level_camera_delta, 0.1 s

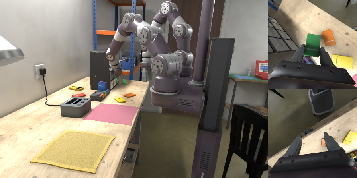R 109 283 1289, 8 100 -5, -53 0 -85, 76. L -89 289 1275, 20 83 52, 38 42 -82, 51. Base. Camera 562, 1 27 96, 100 -4 0

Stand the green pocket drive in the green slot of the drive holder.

R500500500 L491487480504527516490
